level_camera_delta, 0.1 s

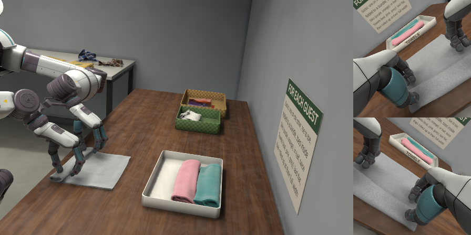R -319 563 992, 6 100 -1, 99 -6 -10, 28, tips 21 34 153, 30 83 155, 6 82 154. L -287 564 1170, 5 100 -2, -97 6 24, 29, tips 21 -33 153, 30 -83 154, 6 -82 154. Base. Camera 1402, 3 33 94, 100 -9 0

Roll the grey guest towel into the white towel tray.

R508499499498500495500t500500500i500499499m500499500 L506500499501500495499t500500500i500500500m500500500 B500500500
